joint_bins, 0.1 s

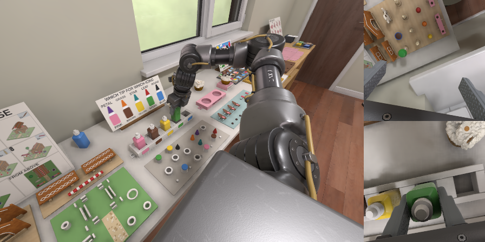R joints 123 72 -128 108 -68 -3 -51, 491 -518 92, 30 -2 -96, -9 -100 0, 39. L joints 156 37 -132 115 -75 46 -159, 422 321 332, 0 0 -100, -72 69 1, 110. Torso joints 677. Base. Camera 101 -66 554, 45 -59 -67, -79 -61 0

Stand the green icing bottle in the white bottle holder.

124 128 129 128 130 126 127 84 128 128 128 128 128 128 127 255 127 128 128 128
